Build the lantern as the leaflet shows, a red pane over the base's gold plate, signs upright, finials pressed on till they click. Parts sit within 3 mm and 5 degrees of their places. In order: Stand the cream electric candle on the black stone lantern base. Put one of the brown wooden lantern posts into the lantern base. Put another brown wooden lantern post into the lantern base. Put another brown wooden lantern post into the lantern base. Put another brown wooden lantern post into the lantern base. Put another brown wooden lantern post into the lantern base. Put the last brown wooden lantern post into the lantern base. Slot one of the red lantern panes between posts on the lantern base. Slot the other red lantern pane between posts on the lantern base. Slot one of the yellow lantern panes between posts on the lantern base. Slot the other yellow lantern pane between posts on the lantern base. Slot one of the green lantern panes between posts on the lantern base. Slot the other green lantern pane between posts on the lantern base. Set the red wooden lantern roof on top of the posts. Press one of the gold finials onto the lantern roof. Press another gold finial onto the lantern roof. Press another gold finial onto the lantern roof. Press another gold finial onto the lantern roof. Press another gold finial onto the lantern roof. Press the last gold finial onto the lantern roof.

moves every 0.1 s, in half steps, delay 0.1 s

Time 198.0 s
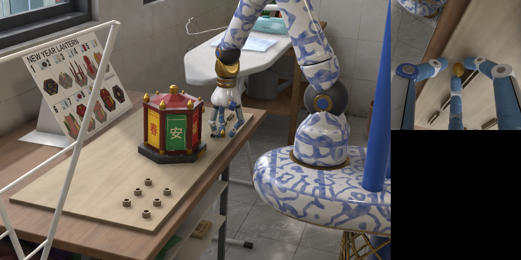C521 R525659665500600501406500535030t500477647i520511647m480511647e554533620

R495500503t500505500i496497500m505497500
Rt500505500i496497500m505497500
Rt500505500i495498500m505497500
Rt500505500i495498500m505497500
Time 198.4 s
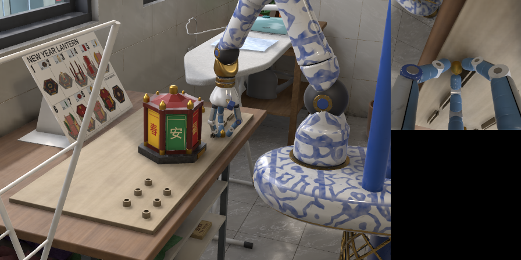C521 R525659666500600501406500535018t500483647i515509647m485508647e553534620

Rt500505500i495498500m505497500
Rt500501499i498499499m502499499
Rt500509495i488493493m513493492
Rt500517490i478487485m523487484
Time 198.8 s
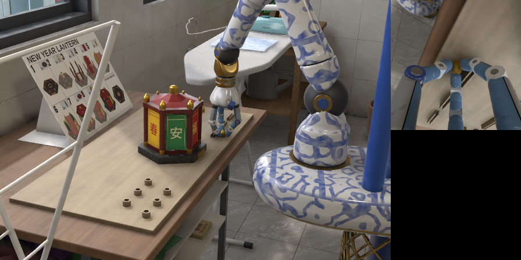C521 R525659666500600501406500535014t500485646i513508647m487507647e553534620

Rt500523486i472484478m529483477
Rt500522487i472484479m528484479
hold
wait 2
R500476500500502500500
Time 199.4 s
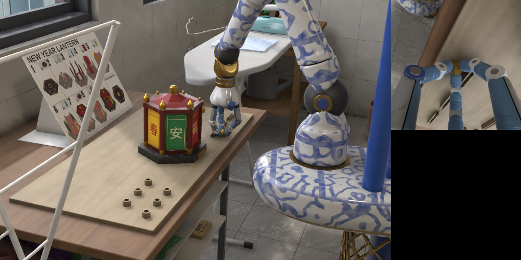C521 R525659666500600501406500535011t500487646i513507646m489507646e553534620

R500450500500504500500
R496422499500508500500
R489404495500512500500
R480396490500512500500
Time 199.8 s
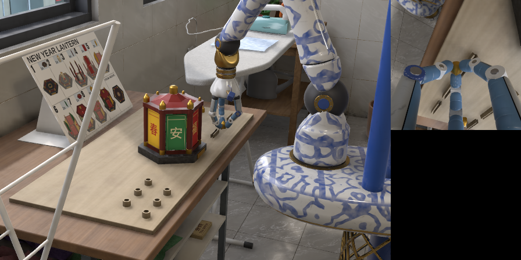C521 R524647665500600501408499539011t500487646i513507646m489507646e563529615

R471396486500512500500
R456404480498514499500
R441412474499514498500
R426430468499514498500
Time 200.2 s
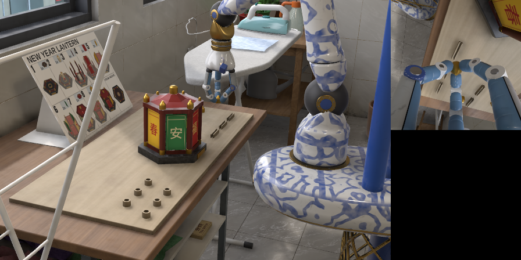C521 R518628662499600501411499547011t500487646i513507646m489507646e570527611

R415446461500514500500
R413462460500512500500
R419474462500510500500
R441490474498508501500
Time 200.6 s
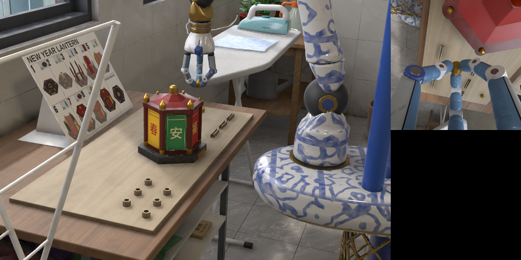C521 R500615654500600501417499556011t500487646i513507646m489507646e563528609

R467504485
R488506493
hold
R500500500
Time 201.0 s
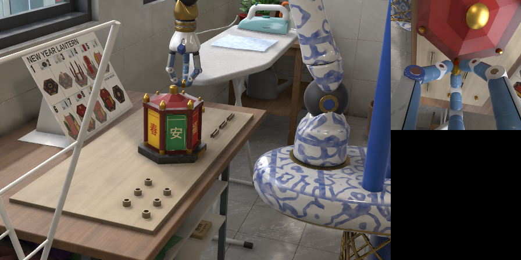C521 R493615651500600500418500558011t500487646i513507646m489507646e560529609

hold
hold
hold
R500502500
R499506502
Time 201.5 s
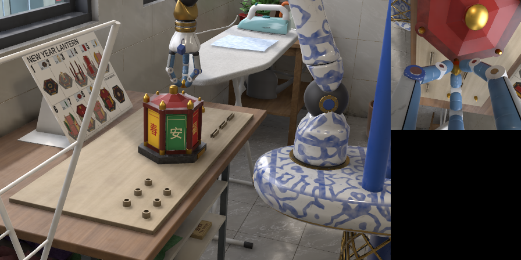C521 R493616651499600500418499558011t500487646i513507646m489507646e560529609

R499510502
R499510502
R500510500
R500510500
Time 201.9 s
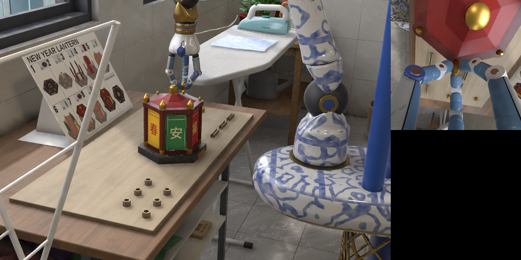C521 R493617651499600500418499558011t500487646i513507646m489507646e559530610

R500512500
R500512500
R500510500
R500510500
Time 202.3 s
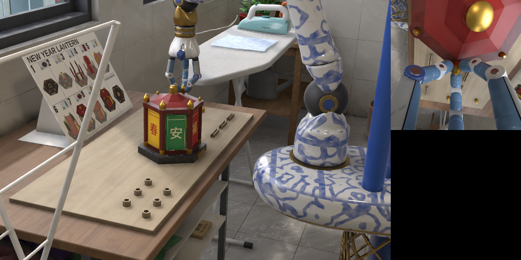C521 R493620651500600500418499558011t500487646i513507646m489507646e558530610

R500510500
R500512500
R500516500
hold
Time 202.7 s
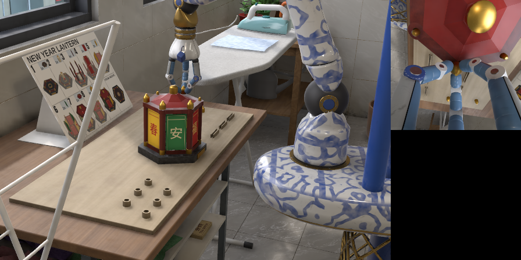C521 R493621651499600501418499558011t500487645i513507646m489507646e558530610

hold
hold
R500506500t500515492i480488487m520488487
R500500500t500505498i494496497m506496497
R500498500t500499500i501500500m499500500
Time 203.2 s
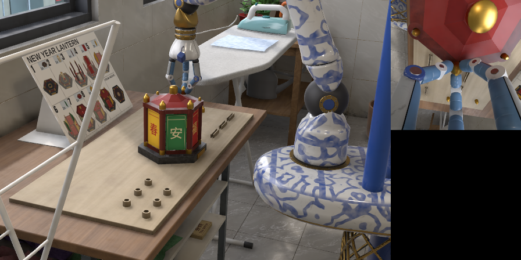C521 R493621651499600500418499558012t500486646i513507646m488507646e558530610

Rt500499500i501501500m499501500
Rt500499500i501501500m499501500
Rt500498499i501501499m499501499
Rt500494500i505503500m494503500
R500498500t500493500i505503500m493504500
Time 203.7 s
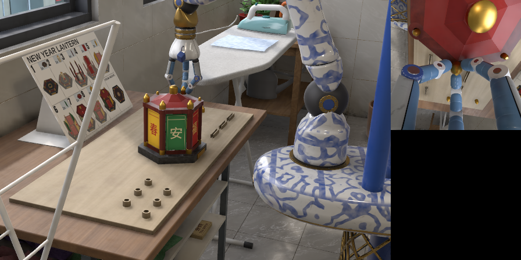C521 R493621651500600500418499558020t500482645i516509646m485509646e559530610

R499480502500498500500t500495501m495503501
R501464511m498501500
R509472537500496500500
R515490566500494500500
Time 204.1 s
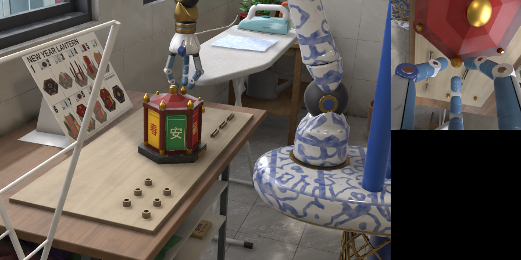C521 R494616654499600501417499556030t500477646i520512646m481512646e559530610

R520514588500492500500
R521532599500490500500
R523544601502490501500
R523548599502490501500
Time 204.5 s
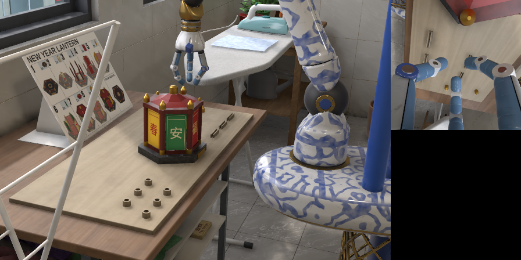C521 R498621674500600500414500550030t500477646i520512646m480511646e553533618

R524550597502490501500
R521552599502490501500
R522554597502490501500
R524556597502490501500
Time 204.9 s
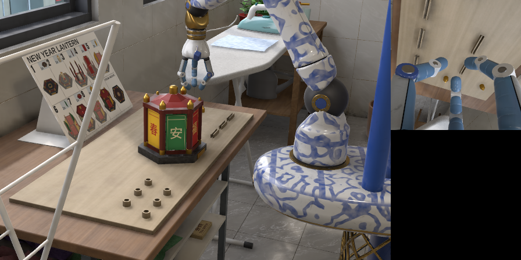C521 R502630692500600500411500545030t500477646i520512646m480511646e547538627

R522556597502490501500
R520556596502490501500e476556568
R519558590502490501500
R517556577501492502500
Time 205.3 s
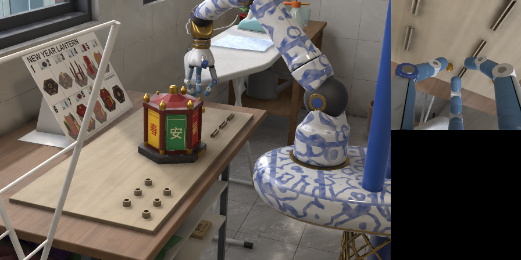C521 R507644714501600500407501537030t500477646i520512646m480511646e540552645

R513542553501494502500
R507528529
R501514511
hold
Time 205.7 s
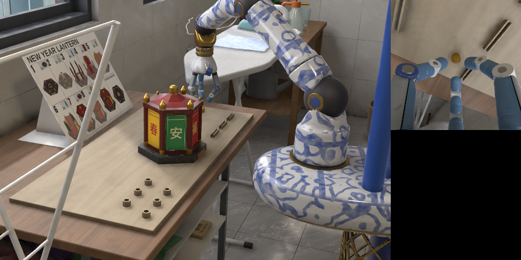C521 R509651722500600500406500534030t500477646i520512646m480511646e540558652

hold
hold
hold
R500510500
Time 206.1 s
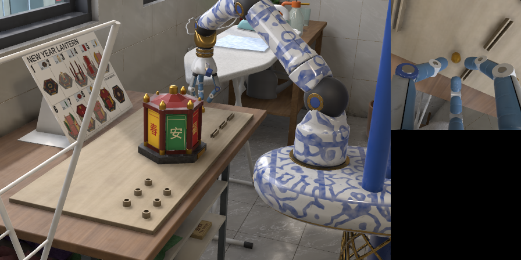C521 R509651722500600501406500534030t500477646i520512646m480511646e540558652

R500522500
R500532500
R500534500t500502500i498499500m502499500
R500528500t500505500i496498500m504498500
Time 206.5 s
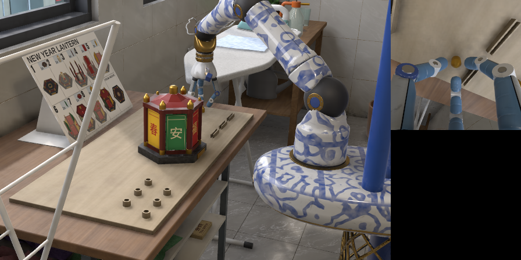C521 R509657722500600501406500534029t500478646i520512646m481511646e539560653

R500518500
R500508500t500505500i496498500m504498500
Rt500505500i496498500m504497500
Rt500505500i496498500m504497500
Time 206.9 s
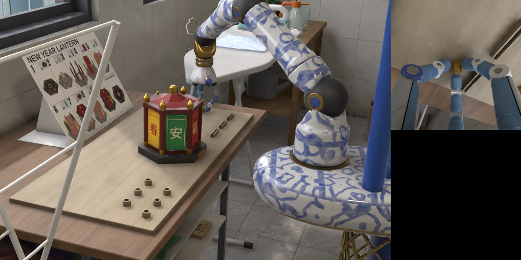C521 R509659722500600501406500534018t500484647i515509646m485509647e538561654

Rt500505500i496498500m504497500
Rt500501499i499499499m501499499
Rt500509495i489493493m512493493
Rt500517490i478487485m522487485
Rt500522486i473484480m527484479
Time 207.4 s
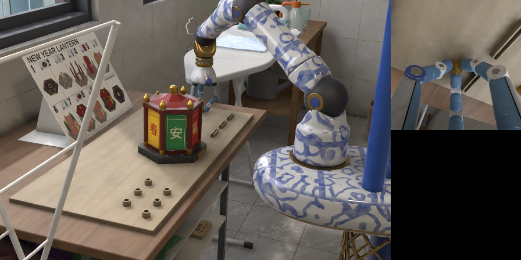C521 R509659722500600501406500534013t500487646i513508646m488507646e539561654

R501496498
R500478494t500521487m526486480
R498456483500498500500m526486481
R497438458
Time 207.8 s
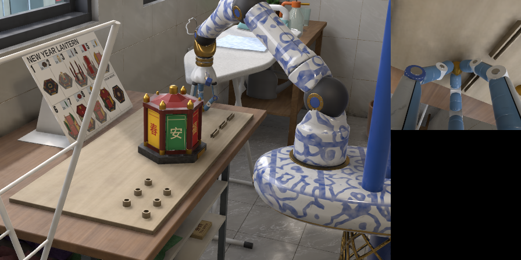C521 R509656721500600501406500534011t500488645i513508645m488507645e539558652

R495432432500496500500
R496432414501496498500
R496438406501496498500
R495442401499496498500
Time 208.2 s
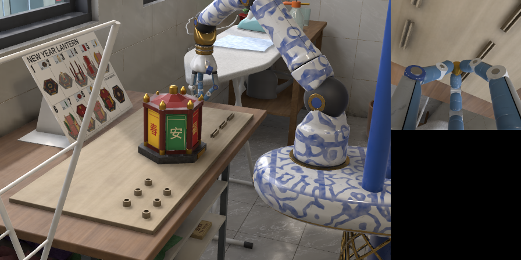C521 R508643707500600502405499532011t500488645i513508645m488507645e544545637

R496446400498494499500
R496448400
R494448397498496499500
R494452397499496498500
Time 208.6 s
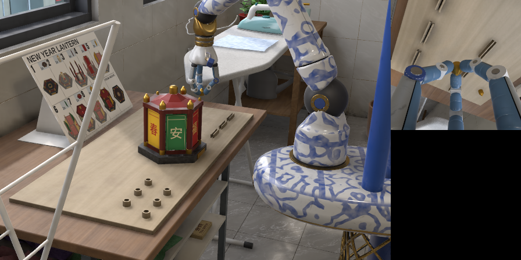C521 R507631686499600502404498529011t500488645i513508645m488507645e553534623

R494454399499494498500
R494454397
R495454395498496499500
R497458396499496498500
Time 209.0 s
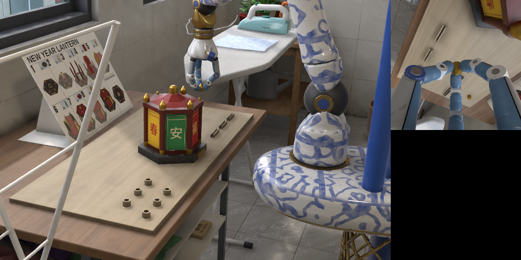C521 R506622665499600502403499526011t500488645i513508645m488507645e566528612

R496462398499496498500
R496470400498496499500
R495478410498496499500
R496494437
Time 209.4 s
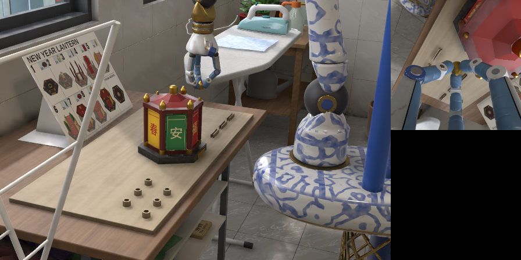C521 R505615643499600502403499523011t500488645i513508645m488507645e576526607

R497506464
R498510485
hold
hold
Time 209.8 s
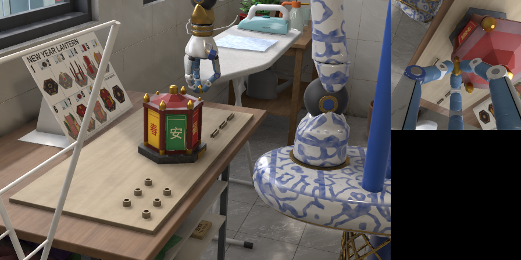C521 R505615636500600501403499523011t500488645i513508645m488507645e577526607

hold
hold
R502504501
R502508501
R502510501
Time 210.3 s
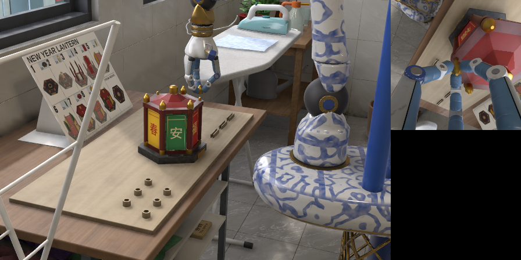C521 R505616636500600501403500523011t500488645i513508645m488507645e577526607

R502512501
R500512500
R500510500
R500510500
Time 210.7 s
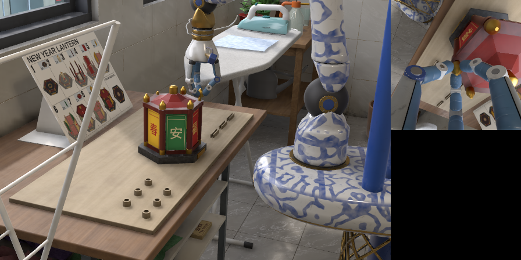C521 R505618637500600501403500523011t500488645i513508645m488507645e576526607

R500510500
R500510500
R500510500
R500510500
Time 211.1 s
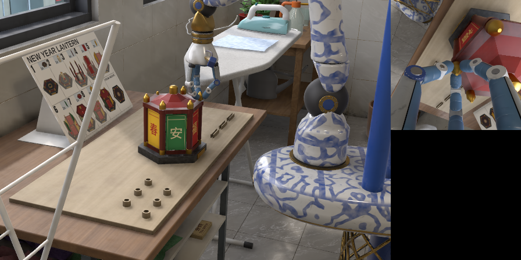C521 R505620637500600501403500523011t500488645i513508645m488507645e575526607

R500514500
R500516500
hold
hold
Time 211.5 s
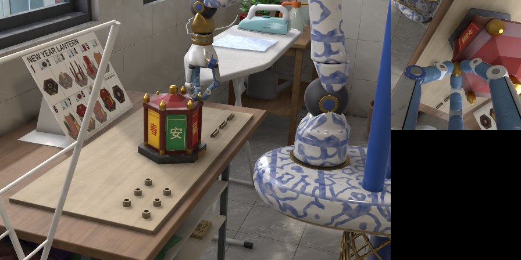C521 R505621637499600501403499523011t500488645i513508645m488507645e575526607

R500506500500498500500t500515492i481488488m519489488
R500500500t500504498i494496497m506496497
R500498500t500499500i501500500m500501500
Rt500499500i501501500m499501500
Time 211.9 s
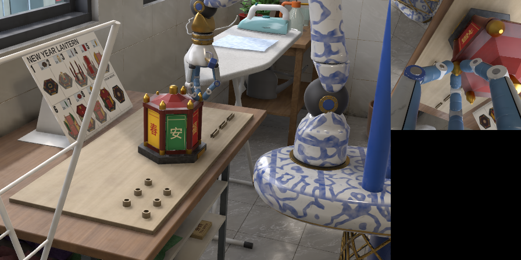C521 R505621637499600501402499522015t500486646i514509646m487508646e575526607

Rt500499500i501501500m499501500
Rt500498499i501501499m499501499
Rt500494500i504502500m495503500
R500496500t500493500i506503500m494503500
R502478501500498500500t500494501i504502501
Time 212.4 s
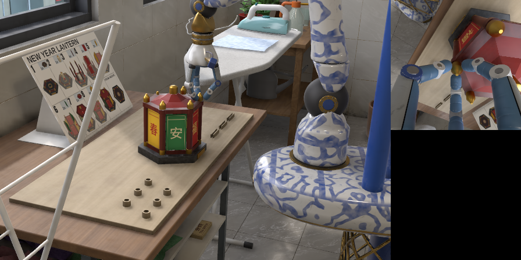C521 R505621636499600501402499522019t500483645i516510645m485509645e575526607

R500458506t500497501i502500501m498501501
R493448527502496501500
R482452551502492501500
R474472576501490502500
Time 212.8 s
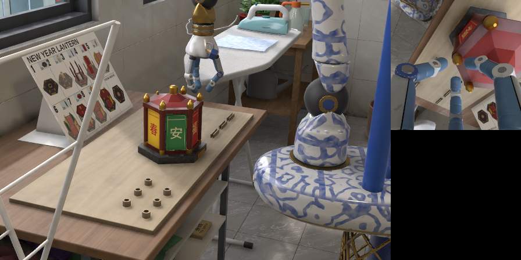C521 R504612640499600502402499519030t500477646i520511646m480511647e576526607

R469496591503490503500
R467516599503490503500
R467526601503490503500
R467534599505490503500
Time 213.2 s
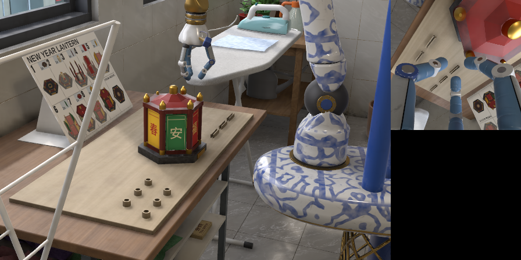C521 R498612659497600503401497512029t500477646i520511646m480511647e562529613

R468538597505488503500e431530535
R468540595505488503500
R468542595505490503500
R470544596507490504500
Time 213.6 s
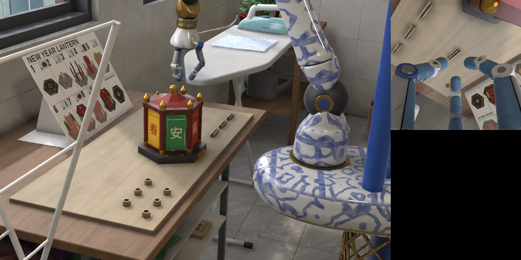C521 R491619679496600505400496503029t500477646i520511646m480511647e548536622

R469546593507490504500
R469548593505490505500
R471548594505490505500
R471550592505490503500
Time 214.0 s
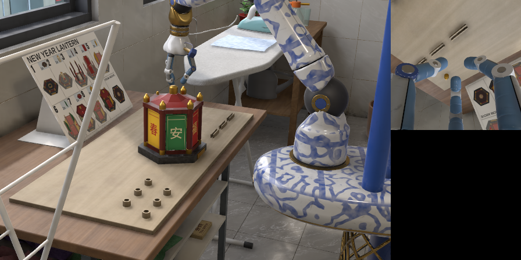C521 R485628696494600508400494497029t500477646i520511646m480511647e540544631

R471550594507490504500
R471554594507490504500
R472554590507490504500
R474556580505490503500
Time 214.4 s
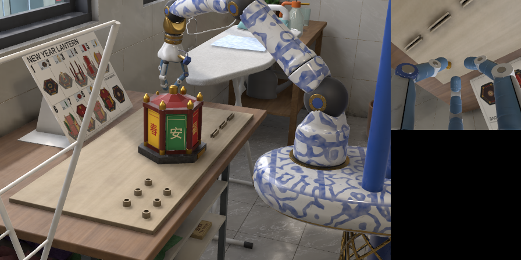C521 R479640718492599511401494488029t500477646i520511646m480511647e532564650

R478554569505492503500
R486544546503494503500
R492530523
hold
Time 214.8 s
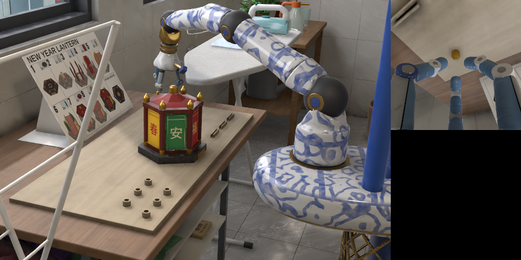C521 R475650729491599512402493482029t500477646i520511646m480511647e530578659

R499504504501500502500
hold
R500500500
R500502500
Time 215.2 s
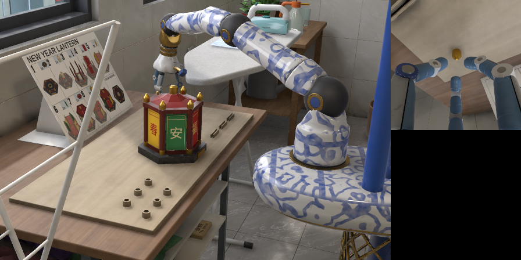C521 R475651730490599512402492482029t500477646i520511646m480511647e531578659

R501512498
R501522498
R499530498
R499534498t500502500i498499500m503499500
